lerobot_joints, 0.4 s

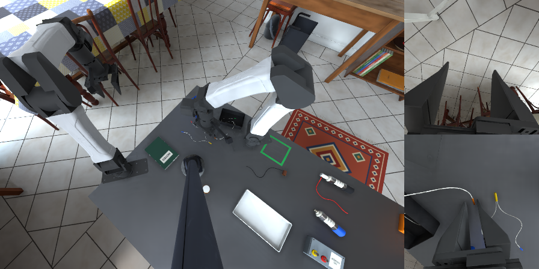R joints 63 -1 133 54 90 28, 121 -132 13, -5 -8 -100, -57 82 -4, 18. L joints 0 27 73 82 87 -3, 399 297 116, -3 -5 -100, 5 100 -5, 75. Camera -104 -14 621, 38 -9 -92, -24 -97 0
{"right_j1.pos": 62.8, "right_j2.pos": -1.4, "right_j3.pos": 132.6, "right_j4.pos": 53.8, "right_j5.pos": 89.5, "right_j6.pos": 28.4, "right_grip.pos": 24, "left_j1.pos": -0.4, "left_j2.pos": 26.8, "left_j3.pos": 72.7, "left_j4.pos": 82.2, "left_j5.pos": 87.4, "left_j6.pos": -3.3, "left_grip.pos": 100}

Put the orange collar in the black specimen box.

{"right_j1.pos": 62.9, "right_j2.pos": -1.3, "right_j3.pos": 132.6, "right_j4.pos": 53.0, "right_j5.pos": 87.7, "right_j6.pos": 28.5, "right_grip.pos": 0, "left_j1.pos": -0.4, "left_j2.pos": 26.8, "left_j3.pos": 72.7, "left_j4.pos": 82.2, "left_j5.pos": 87.4, "left_j6.pos": -3.3, "left_grip.pos": 100}
